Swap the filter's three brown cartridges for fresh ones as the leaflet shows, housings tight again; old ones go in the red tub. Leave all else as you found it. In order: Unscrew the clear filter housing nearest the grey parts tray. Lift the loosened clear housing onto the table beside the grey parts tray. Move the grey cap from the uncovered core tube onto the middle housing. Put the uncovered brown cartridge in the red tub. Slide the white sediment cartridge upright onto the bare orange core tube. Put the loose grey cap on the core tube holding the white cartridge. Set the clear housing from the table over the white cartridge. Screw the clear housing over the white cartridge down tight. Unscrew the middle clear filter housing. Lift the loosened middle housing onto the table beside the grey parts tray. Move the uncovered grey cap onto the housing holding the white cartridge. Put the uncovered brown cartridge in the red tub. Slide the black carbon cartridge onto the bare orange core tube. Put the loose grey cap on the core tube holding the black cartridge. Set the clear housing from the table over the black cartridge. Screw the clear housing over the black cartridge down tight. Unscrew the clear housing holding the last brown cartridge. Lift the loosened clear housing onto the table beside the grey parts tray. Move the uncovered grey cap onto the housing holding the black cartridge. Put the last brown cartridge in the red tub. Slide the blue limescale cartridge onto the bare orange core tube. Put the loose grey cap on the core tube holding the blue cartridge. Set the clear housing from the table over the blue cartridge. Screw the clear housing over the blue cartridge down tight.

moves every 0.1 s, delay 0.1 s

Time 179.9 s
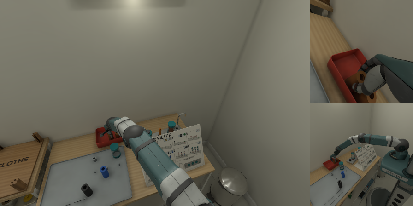C539 R415714418502600497440504580030t515524624i522569625m504568625e481617338

R500501500
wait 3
Rt501509498i499493498m501498499
R500499500t500503500i500498500m500499500
Rt500499500i500501500m500501500
R500496500t500497500i500503500m500503500
R500488500t500495500i500505500m500505500
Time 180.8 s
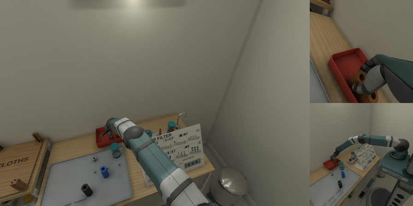C539 R415715418502600497440504580033t515522624i521571626m504569625e481617338

R500477499t500492500i500508500m500509500
R499466494500499500500t500495500i500506500
R498461485500498500500
R495467465500496500500
R493478445499494500500
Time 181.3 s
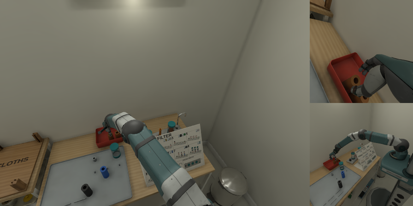C539 R414700414502600498438503579048t515516624i521579625m504578625e481598334

R492488433499492499500
R491494431500491499500
R491499430500491500500
R490501430499491500500
R490503430499490499500
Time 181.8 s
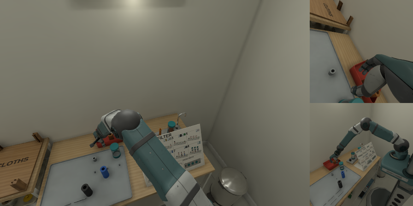C539 R411696381502600498428502569048t515515624i521579625m504578625e477579320

R490503430499489499500
R490503429499489500500
R489503429499488500500
R490503430500488500500
R491505433499488500500
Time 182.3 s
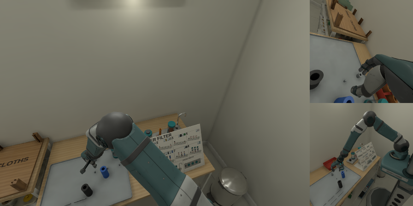C539 R406697346503600499415503553048t515515624i521579625m504578625e473571306

R492511447499491500500
R494517464499493500500
R496518481
R498515492
R500508498
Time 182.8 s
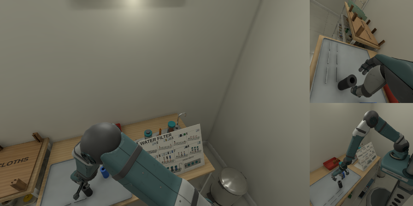C539 R404704326503600499410503542048t515515624i521579625m504578625e468573300

R500503499500500500500
hold
hold
R500506500
R499512500
